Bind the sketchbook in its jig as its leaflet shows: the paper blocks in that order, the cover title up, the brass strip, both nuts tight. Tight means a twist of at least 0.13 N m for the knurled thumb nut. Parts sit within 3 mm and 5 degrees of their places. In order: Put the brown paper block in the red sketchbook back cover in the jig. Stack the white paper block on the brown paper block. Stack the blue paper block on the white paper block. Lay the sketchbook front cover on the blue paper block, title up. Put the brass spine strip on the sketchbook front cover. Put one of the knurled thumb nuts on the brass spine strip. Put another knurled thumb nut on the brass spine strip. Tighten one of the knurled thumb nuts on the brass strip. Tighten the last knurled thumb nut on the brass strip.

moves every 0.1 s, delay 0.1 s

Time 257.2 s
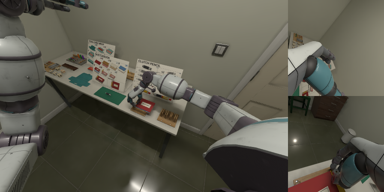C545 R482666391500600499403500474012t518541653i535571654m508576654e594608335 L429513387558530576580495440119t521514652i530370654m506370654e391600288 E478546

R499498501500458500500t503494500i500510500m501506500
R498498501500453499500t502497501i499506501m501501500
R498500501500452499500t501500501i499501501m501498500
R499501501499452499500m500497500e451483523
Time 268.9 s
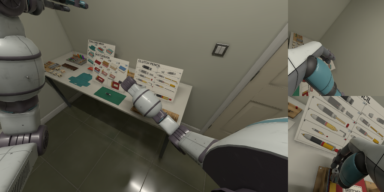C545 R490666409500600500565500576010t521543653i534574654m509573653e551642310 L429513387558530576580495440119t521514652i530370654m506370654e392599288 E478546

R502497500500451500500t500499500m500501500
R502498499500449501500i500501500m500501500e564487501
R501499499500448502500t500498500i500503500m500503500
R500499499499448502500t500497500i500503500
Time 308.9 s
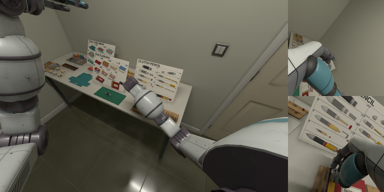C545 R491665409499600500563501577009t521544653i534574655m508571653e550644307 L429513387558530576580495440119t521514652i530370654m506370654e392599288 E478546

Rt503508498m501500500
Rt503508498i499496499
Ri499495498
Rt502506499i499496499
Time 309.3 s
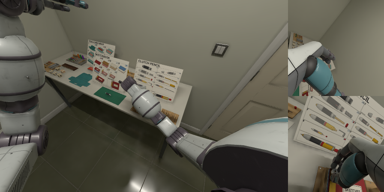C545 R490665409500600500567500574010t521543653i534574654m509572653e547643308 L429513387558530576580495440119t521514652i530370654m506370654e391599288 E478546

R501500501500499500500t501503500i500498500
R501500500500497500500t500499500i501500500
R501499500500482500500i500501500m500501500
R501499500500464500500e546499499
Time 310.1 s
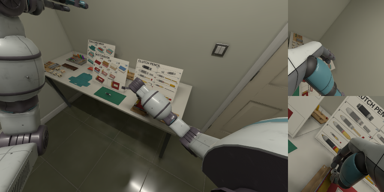C545 R490665409502600500515500599014t521540653i534577655m509574653e568642308 L429513387558530575580495440119t521514652i530370654m506370654e391600288 E478546

R501499500499449502500t500498500i500502500
R502500500499449502500t500499500m500502501
R501499501499450503500
R501499502499452503500
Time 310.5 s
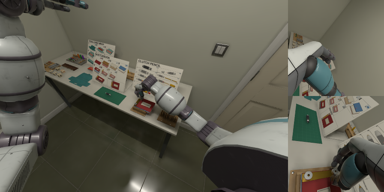C545 R491665409503600500446501584021t521537653i534580655m509578653e589632314 L429513387558530575580495440119t521514652i530370654m506370654e391600288 E478546

R501499502498454502500
R501499501498454501500e498477526
R500499502498453501500
R499500501498451501500
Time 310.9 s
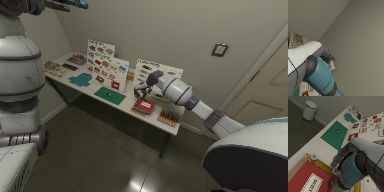C545 R492665409502600501406501534022t521537653i534580655m509579654e595621324 L429513387558530576580495440119t521514652i530370654m506370654e391599288 E478546

R499499501498449501500
R499499501498448501500
R499499501499448500500
R498500501499448499500m500501500
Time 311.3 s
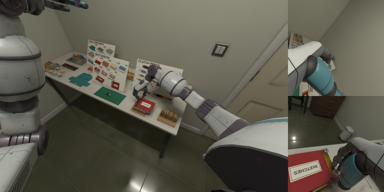C545 R492665410500600501406500466022t521537653i534580655m509579654e583613336 L429513387558531576580495440119t521514652i530370654m506370654e391599288 E478546

R498500501499449499500
R498501501499449499500
R499501500499458498500
R499500500499476498500
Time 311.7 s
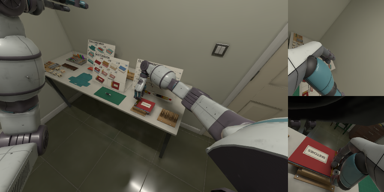C545 R492665410498600501451500413022t521537653i534580655m509580654e565604346 L429513387558531576580495440119t521514652i530370654m506370654e391599288 E478546

R500501500
hold
hold
hold
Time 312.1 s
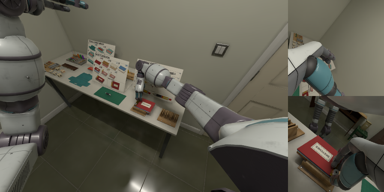C545 R491666410500600500470500405022t521537653i534580655m509580654e558601349 L429513387558530575580495440119t521514652i530370654m506370654e391599288 E478546

hold
R499500500t500502500i500498500m500499501
R498499501t500505500i500495500m500496501
Ri500494500
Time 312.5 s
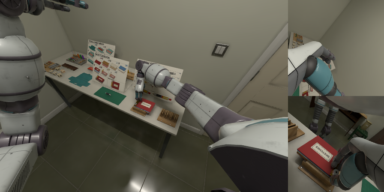C545 R491666410500600500470500405022t521537653i534579655m509580654e558601349 L429513387558530576580495440119t521514652i530370654m506370654e392599288 E478546

Rt500505500i500494500m500494500
R500501500500501500500t500499500i500494500m500494500
Rt500499500i500494500m500494500
R500501499500501500500t501506498i499497498m500497498
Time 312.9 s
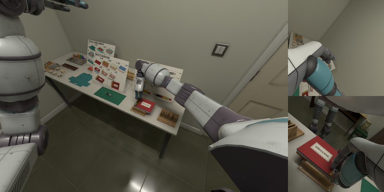C545 R491665410500600500469500405013t521540654i534573655m509574655e557601349 L429513387558530576580495440119t521514652i530370654m506370654e391600288 E478546

R500501500t502519494i498493497m499494496
R500501501500501500500t503530490i497490495m499490494
R500500501500502500500t503531488i497487495m499488494
R500500500500507500500t503529489
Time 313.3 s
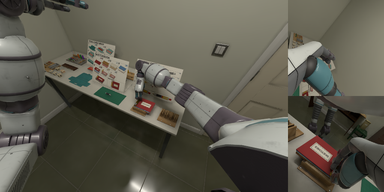C545 R491666410500600500468500405009t521542653i534572654m509572654e558601349 L429513387558530575580495440119t521514652i530370654m506370654e391600288 E478546

R500500499500512500500
R500500499501516500500
R500500500501516500500
R500500500500516500500
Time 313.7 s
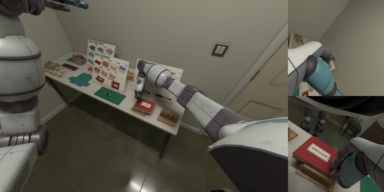C545 R491666410501600500455500411008t520543653i533571654m509572654e561603348 L429513387558530575580495440119t521514652i530370654m506370654e391600288 E478546

R500500500500516501500
R500500500500516501500
R500500500501516501500
R500500500500516500500
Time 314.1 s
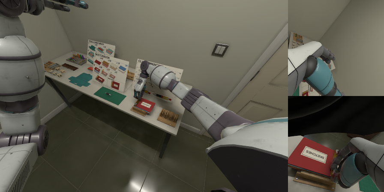C545 R491666410501600499434500425008t520543653i533571654m509572654e569607344 L429513387558530575580495440119t521514652i530370654m506370654e391599288 E478546

R500500500500516500500
R500500500500516500500
R499500500501516501500
R500500500501516501500e518506491
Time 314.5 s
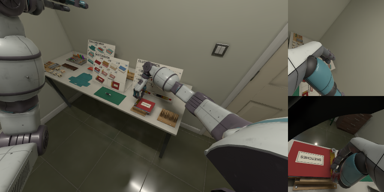C545 R491666410501600499419500442008t520543653i533571654m509572654e575611340 L429513387558530575580495440119t521514652i530370654m506370654e391599288 E478546

R500500500500516501500
R500500500500516500500
R499500500500516500500
R499500499501516500500
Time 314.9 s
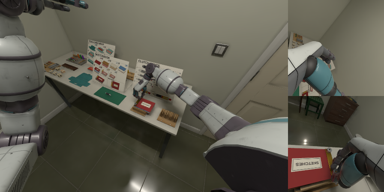C545 R491666410501600499409500459008t520543653i533571654m509572654e579612338 L429513387558530575580495440119t521514652i530370654m506370654e391600288 E478546

R499500499501515501500
R500500500500510501500
hold
Rt506528489
